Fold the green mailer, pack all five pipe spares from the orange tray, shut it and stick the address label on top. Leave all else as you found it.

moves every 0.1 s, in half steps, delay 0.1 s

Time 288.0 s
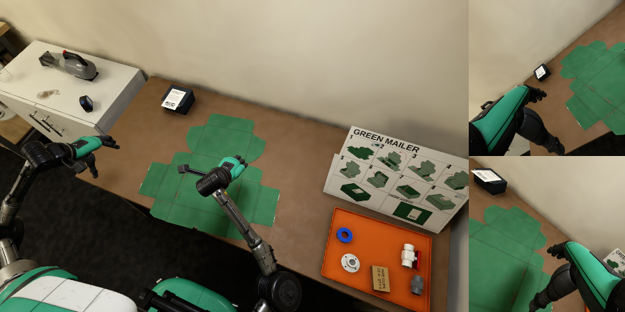C561 R479707341500600499538500592096t515488623i521606624m504606625r487607622l472604602e512694254 L375686352500600501462501407096t515512623i521394624m504394625r487393622l472396602e309689292

hold
B496502502
B484505506
B470510511
R492490489 B458514516
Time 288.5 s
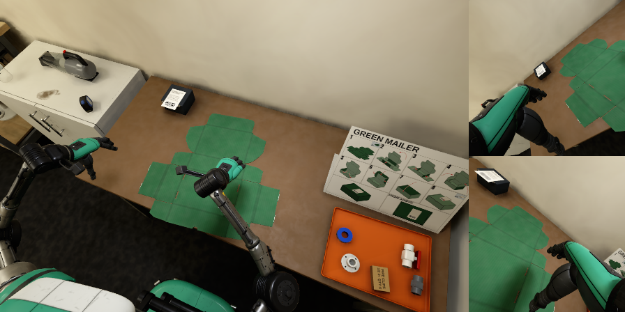C561 R473708338500600499537501593096t515488623i521606624m504606625r487607622l472604602e507694251 L370687347500600500464500407096t515512623i521394624m504394625r488393622l472396602e303689285

B452516519
B450516520
B454515519
B463512515
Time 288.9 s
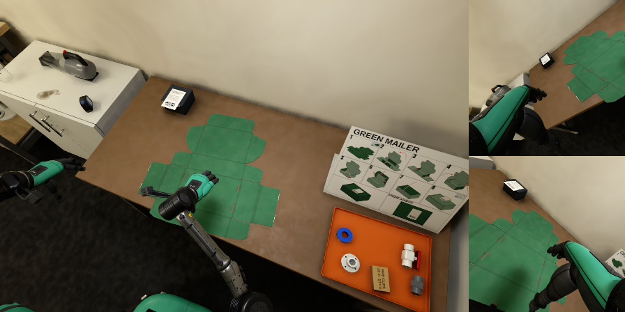C561 R450706323501600500531500595096t515488623i521606624m504606625r487607622l472604602e490694240 L346686326501600501469501405096t515512623i521394624m504394625r487393622l472396602e285689262

B477508509
hold
hold
hold
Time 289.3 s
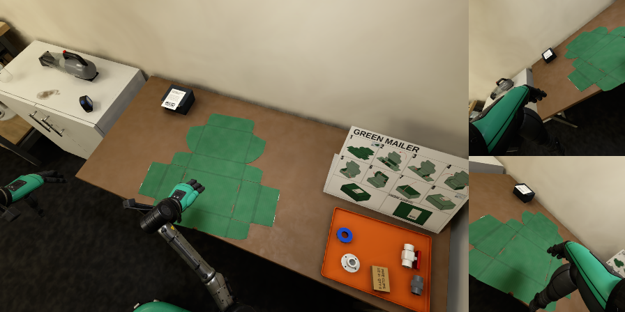C561 R444707320501600500530500595096t515488623i521606624m504606625r487607622l472604602e486694237 L341686321500600501471501404096t515512623i521394624m504394625r487393622l472396602e280689255

hold
hold
hold
hold
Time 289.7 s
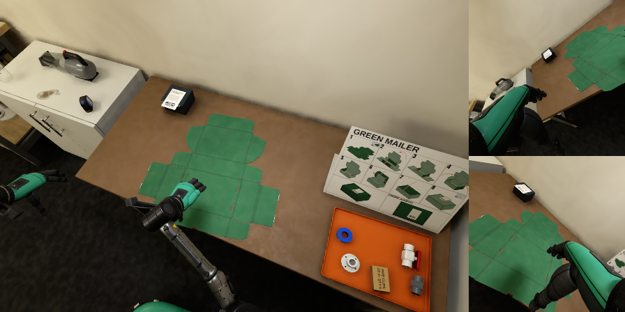C561 R444706319501600500530500595096t515488623i521606624m504606625r487607622l472604602e486694236 L341686321500600501471501404096t515512623i521394624m504394625r487393622l472396602e280689255

L502500502
hold
hold
R500502498e496510500 L500502498
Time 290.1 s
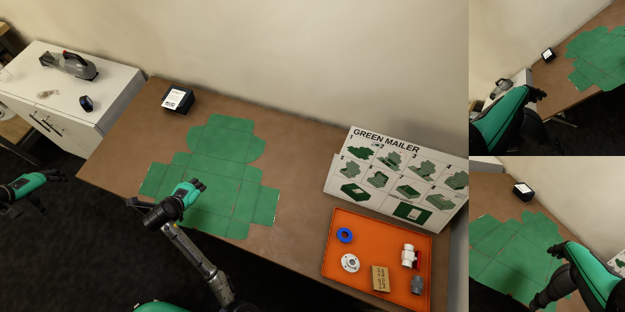C561 R445707320500600499530501595096t515488623i521606624m504606625r487607622l472604602e486694237 L341686321500600501471501404096t515512623i521394624m504394625r487393622l472396602e280689255

R500518500e485542506 L500518502e500518504
R500538502498500500500e473578513 L500536504498500500500e501536508
R500550504e470596518 L500546504e499546508
R500542502e470592520 L500540502e499546508
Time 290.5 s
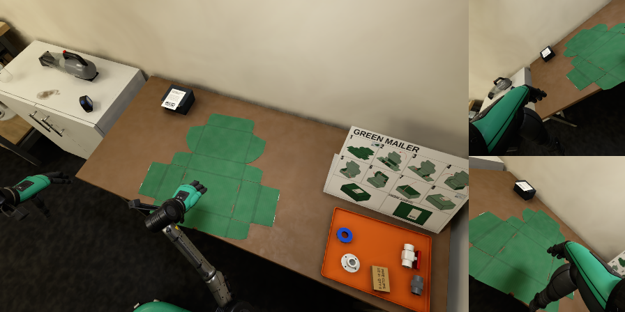C561 R445714320500600498530501595096t515488623i521606624m504606625r487607622l472604602e481708239 L341693322500600500471500404096t515512623i521394624m504394625r487393622l472396602e280695256

R500524498e470574518 L500526498e497536506
R500504496502500500500e471546511 L499506494502500500500e498516502
R500492496e480518504 L499494494
hold
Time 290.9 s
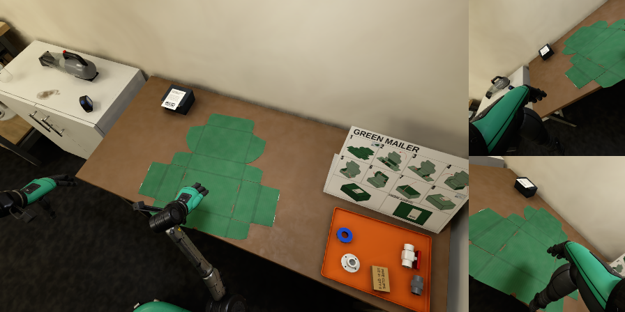C561 R445716320500600500530500595096t515488623i521606624m504606625r487607622l472604602e476719241 L341696321500600501471501404096t515512623i521394624m504394625r487393622l472396602e279699257

hold
hold
E499499
E485492
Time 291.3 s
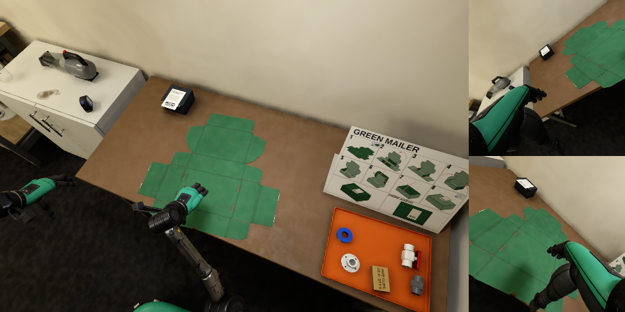C561 R445717320500600499530501595096t515488623i521606624m504606625r487607622l472604602e476719241 L341696321500600501471501404096t515512623i521394624m504394625r487393622l472396602e279699257

R500500498 E462480
E442470
E442470
E460480
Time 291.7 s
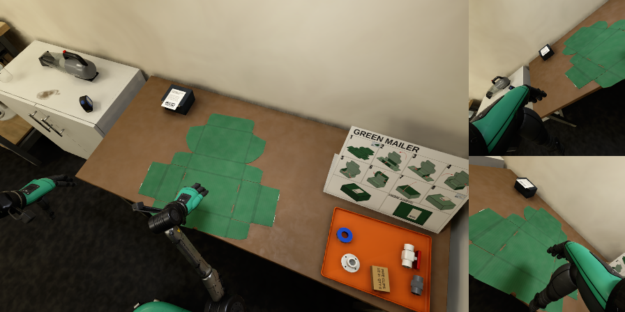C561 R445717320500600499530501595096t515488623i521606624m504606625r487607622l472604602e476719241 L341696321500600501471501404096t515512623i521394624m504394625r487393622l472396602e279699257

hold
hold
hold
hold
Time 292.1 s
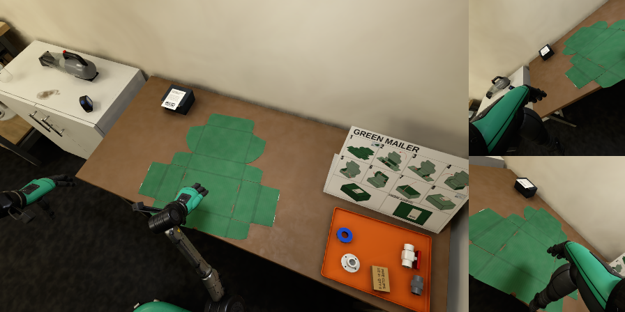C561 R445717320500600499530501595096t515488623i521606624m504606625r487607622l472604602e476719241 L341696321500600501471501404096t515512623i521394624m504394625r487393622l472396602e279699257

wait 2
R548518518497498499500 L532526531498500501500
R597538532495496498500 L567554561497502503500
R620550543493496498500 L589566577496502506500
R620548543494496500500 L589566577496502506500
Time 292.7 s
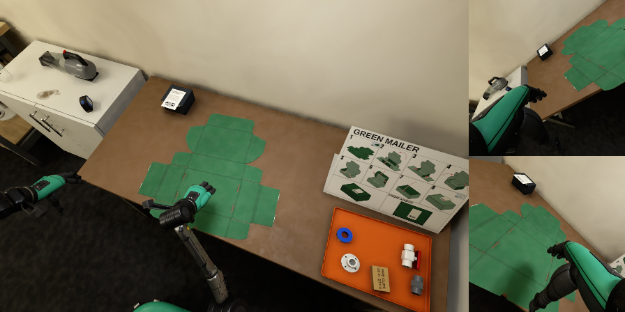C561 R457722324501600496528503596096t515488623i521606624m504606625r487607622l472604602e481719238 L350704329499600498470498405096t515512623i521394624m504394625r488393622l472396602e290705267

R617544540494494500500 L583564574497502503500
R616542538495494498500 L583564573497500503500
R617542540495496498500 L583564574498500505500
R618546541495496498500 L584566576498502505500
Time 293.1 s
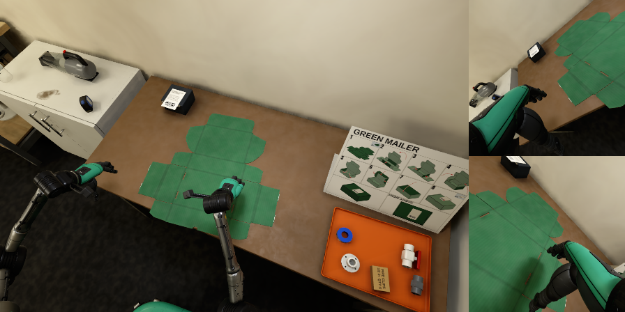C561 R483732332502600490524509597096t515488623i521606624m504606625r487607622l472604602e485715237 L367717346496600494470493405096t515512623i521394624m504394625r488393622l472396602e308710279

R613546541497496499500 L583564574497502503500
R605546538497496499500 L581564573499500503500
R580550528 L579564574500500504500
R552554518 L578566572
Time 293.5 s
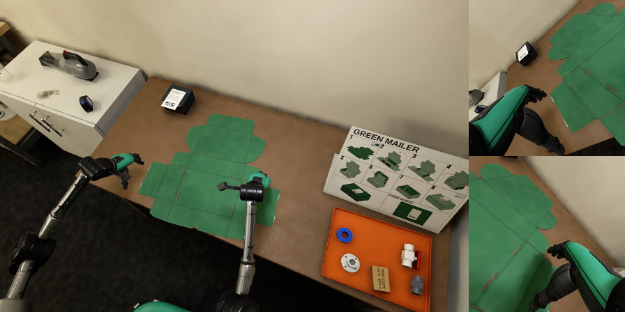C561 R507743341502599486521513597096t515488623i521606624m504606625r487607622l472604602e483705243 L387733364492599489469487406096t515512623i521394624m504394625r487393622l472396602e329709286

R527558509 L563566557
R510556504 L543568537
R503538501 L521566520
R498512501 L507560508502500499500
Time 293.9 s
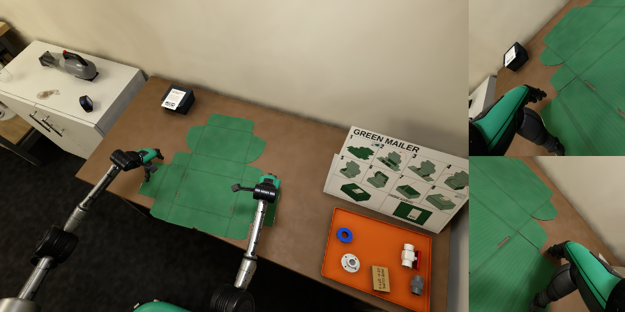C561 R511753342502599487521512597096t515488623i521606624m504606625r487607622l472604602e481705245 L396746372491599489469487406096t515512623i521394624m504394625r488393622l472396602e344708286

L501540502
L503518501
hold
Rm501501501
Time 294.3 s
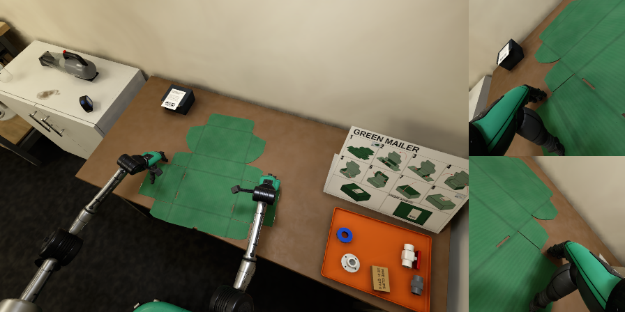C561 R511754342503599489521511597096t515488623i521606624m504606625r487607622l472604602e481706244 L397752373492599491469489406096t515512623i521394624m503394625r488393622l472396602e344710286

L499508498
R489510489 L504508488
R478510477 L509508475m501499501
R472510451496502501500 L500508457496504501500
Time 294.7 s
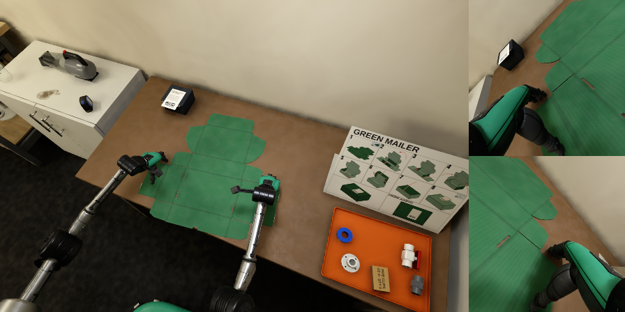C561 R510754341504599489522510597096t515488623i521606624m503609625r487607622l472604602e484711241 L397752371492599492469489405096t515512623i521394624m503392625r488393622l472396602e342712285

R469508428494504502500e541564430 L485508446496506501500m502502501e442528489
R466508415494506502500m501495501e541556424 L474508439496506500500m502505501
R465508413494506502500m501493501 L473508438494506500500m501506501
R468508414494506502500 L473506438494508502500m501507502
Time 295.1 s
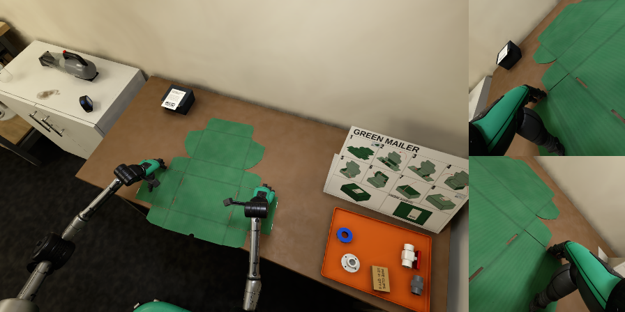C561 R503754327504599490525509596096t515488623i521607624m504610625r487607622l472604602e492724224 L394752361492599493466491406096t515512623i521393624m505390624r488393622l472396602e329717282

R469508416493506503500i500498501m500494502 L474508441494508502500
R472508429493506503500m500494502 L478508451m500506502
R479508448 L483508464494504502500
R488508470m500493501 L489508478i500501500m499507501
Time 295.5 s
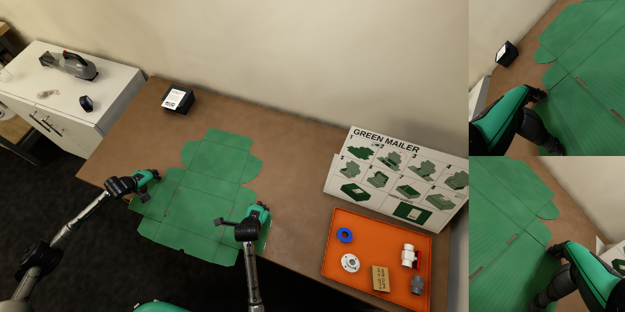C561 R497754311503599490529509595096t515488623i521606624m504608625r487607622l472604602e496729212 L390752350491599494462491408096t515512623i521393624m505392625r488393622l472396602e320721278

R495506487494500502500t500502501i500497501r500498500l500499501 L496506491t500498500i500503501r500502500l500501501
R492484497505488502500t500507501i500492501m500490500r500492500l500495503 L501486493494500500500t500493501i500508501m499510500r500508500l500505503
R487456499520472503500t500512501i500487501m500488500r500488500l500492504 L508464488496502500500t500491501i500509501m500511500r500506500l500507504
R491444510530462501500t500514501i500487500m500489500r500488500l500492504 L528458474499508498500i500507501m500504500r500505500l500503501
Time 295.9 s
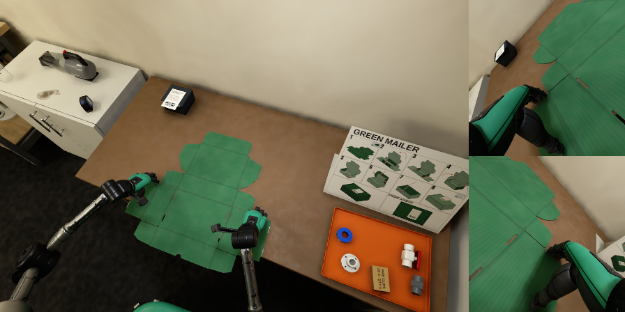C561 R495751309503600493523506597093t515491624i521600625m504600626r488601622l472601604e498729208 L390750347491599492461489409093t515507624i521400625m504400626r488398622l472399604e320720278

R500454522532460500500i500489500m500488500r500488500l501492504 L554470457501516493500t500496501i500501501r500504500l500503501
R506468532533458502500i500488500m500488500r500488500l501493503 L577488446504522490500t500499500i500501500m500501500
R511478534535458501500i500495500m500489500r500489500l501489502 L591496438506526489500
R513482533536458503500t500501498i500495500m500495500r500495500l500495501 L598498433506528487500
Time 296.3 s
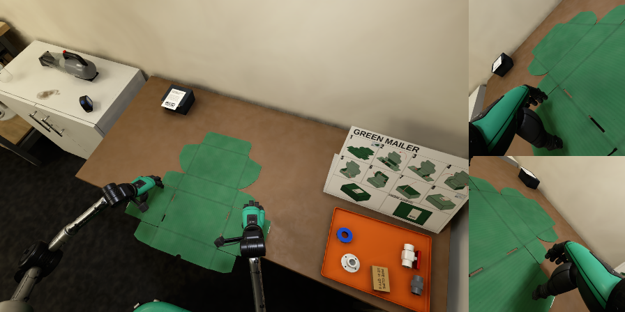C561 R495742316500598521488479597064t515505625i521583625m504583625r488584622l473588609e499729204 L405744336496600496447495416083t515502624i521404626m504404625r488403622l473406607e324722278

R514484531536458503500t500507499i500497500m500497500r500497500l500496500 L598496433506528487500e532514498
R516484530538458502500t500502500l499498500 L593498437506526487500
R518490529537460500500t500515499i500490499m500495499 L585502443506524489500
R521496530537460500500t500503500i500499500m499500500l500499500 L563514458503516492500
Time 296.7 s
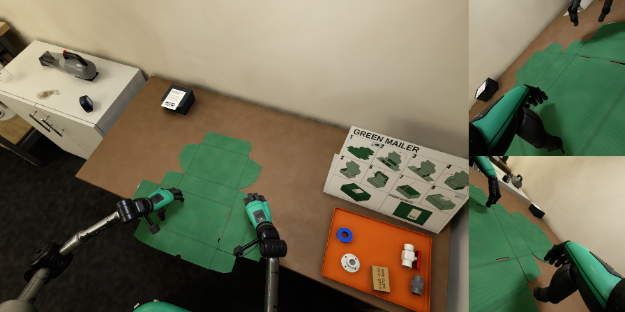C561 R498739323489590542464457583057t515509625i521580625m504580625r488581622l472584610e498730207 L424744325504600500433503426083t515502624i521404625m504404625r488403622l473406607e331725277

R519504531537458500500t500508500i500498500m500499500 L538526476
R512518525537458500500t500498500i500505500m500502500 L517542489
R504534522536460499500i500503500m500501500 L506548498
R497548519528470500500 L499534498
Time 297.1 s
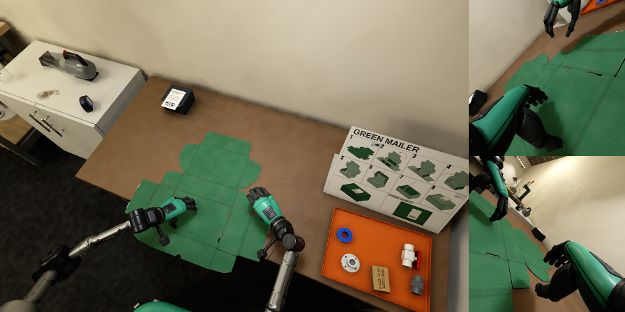C561 R501741330473576558443438554049t515515624i521579625m504580625r488581622l473583609e492728219 L431751320506600501429505430083t515502624i521404625m504404625r488403622l473406608e334729275

R492554518517482500500
R494540513506492500500
R498516505
R500504500499500498500 Lt500499501
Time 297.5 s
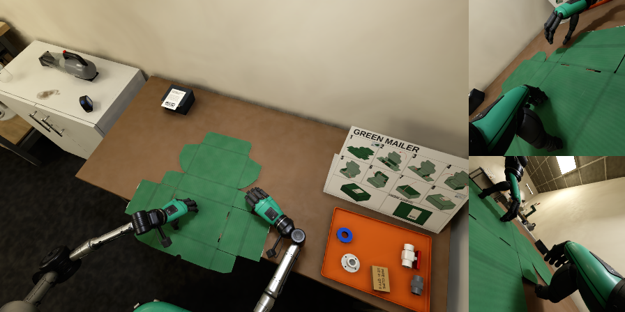C561 R499749333465569563438432539052t515514624i521580625m504580625r488581622l473583609e489724227 L432752320506600501429505430084t515503624i521404625m504404625r488403622l473406608e334729275

R502500499
L498512501502500499500
R503502501 L497512499509500496500t500499500
R504504500 L496512495518500491500
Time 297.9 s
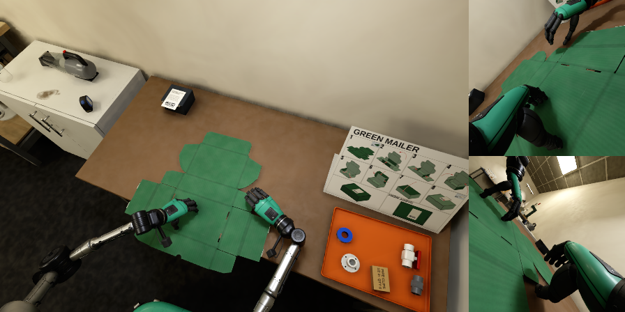C561 R500749333465570563437433540052t515514624i521580625m504580625r488581622l473583609e489724226 L432752320507600503429506430084t515503625i521404625m504404625r488403622l473406608e333729275

R504504500 L494510491525500488500i500502500m500501500
R501502502 L494510491526500490500t500492501i500504501m500502500
R487500505 L496512495517500493500
R471500509 Lt501495501i500501500m500502500
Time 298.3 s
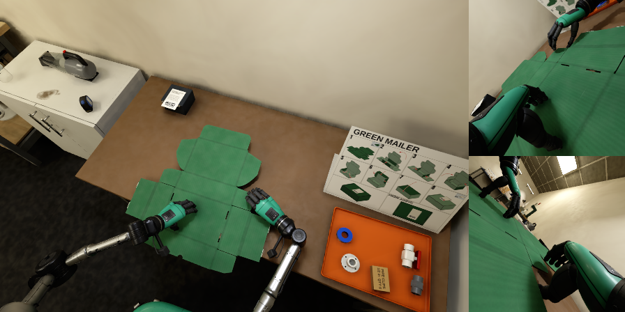C561 R500749333465570563437433540051t515514624i521580625m504580625r488581622l473583609e489725227 L431752319513597519430523432082t514503624i521407626m504404625r488403622l473406608e328733271

R462500513 Lt501497501i500499500
R462500513499498498500t500502500i500498500m500498500r500498500l500499500 Lt501498501m500501501
R469484508494494490500t500505500i500495500m500495500r500495500l500496500 L500516506487500505500i500498500
R473466502487488477500r500495500 L501518513472500511500t501497501i500501500
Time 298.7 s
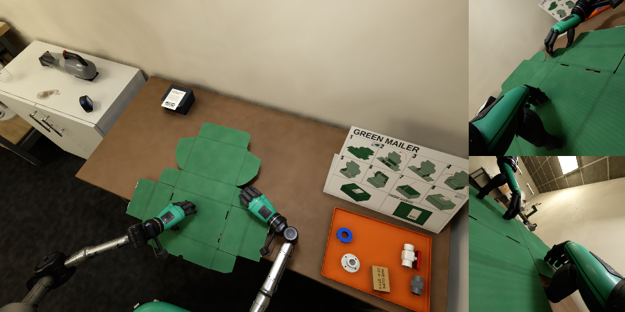C561 R492749335466571562436434539050t515515624i521579625m504579625r488580622l473583609e487728226 L431751319513597519430523432082t514502625i521406626m503404625r488403622l473406607e329732272

R464456508483486468500t500499500i500495500m500495500r500495500l500496500 L501520514465500514500t501492501i500503500m501502500
R446458517480486467500t501507500m500499500r500495500l500494500 L501522513465498516500t501487501i500505500m501503500
R431466526483490468500t502519497i500492499m500497499r500497500 L499522507476500510500
R423478528486494469500t502532492i500487497m500495498 L496524501489500504500t501489501m500502501
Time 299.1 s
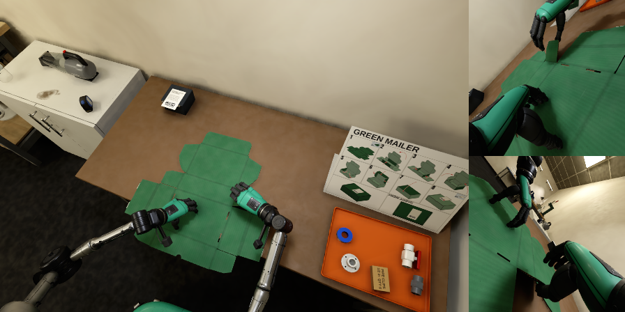C561 R483741336478584549419456539041t515518624i521573625m504574625r488573622l473576609e489722230 L432752320504600496429500429074t515497626i521410626m504406624r488403622l473406607e337728276

R421500529487496473500t502523493i500491497 L495526498t500499499i500499500
R423518528489498478500t499487502i500506501m500501501r500501500l500501500 Lt500503499i500497500m500499501e496500500
R431540527491498484500t498475506 Lt500505499
R444556522493498488500t498473505 Lt500506500i500497500
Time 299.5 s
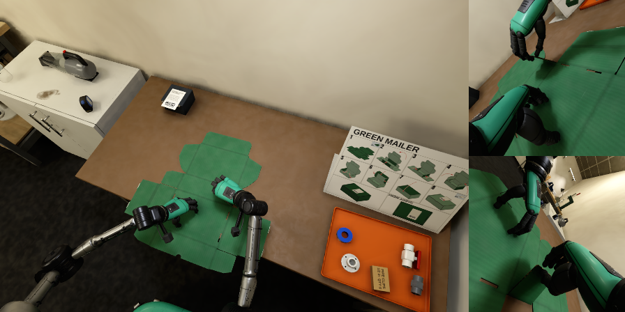C561 R467742342493591541412475540023t516532622i521568624m504571624r488573622l473575609e483720236 L432752320504600496429500429070t515492625i521409626m504406624r488403622l473406607e336727276

R463558515496498491500t499483502 Lt500507500i500497500m500499502
R480546510497498493500t500491500
R497510503497498493500t501496500 Lt500508500
R510480498494496491500t502501500
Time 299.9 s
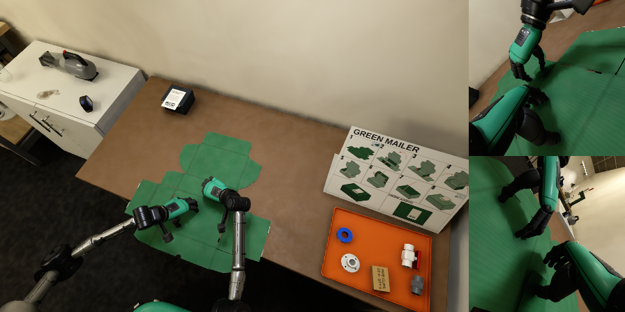C561 R460751344501593538409484539048t513510625i521573625m504573625r488573622l473575609e480721238 L432752320504600496429500429077t515497625i521406626m504406624r488403622l473406607e336727276

R524462495496494491500t502504500e519472505 Li500499500
R531458492496494491500t501506500e524472501 Lt500503499
R538466487496496491500t501506500e522476500
R543474485494496491500t500507499
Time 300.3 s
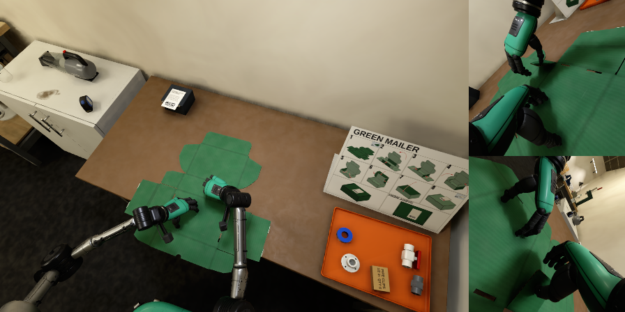C561 R465744342505593536407491537044t515514625i521573625m504573625r488573622l473575609e484715238 L432752320505600496429500429078t515499625i521405626m504406624r488403622l473406607e336728276

R545486484490496496500
R546496482482496498500i500499500m500498500r500498500l500499500
R546502482480496499500t500505500i500496500m500495500r500495500l500496500
R543502483480498499500r500495500
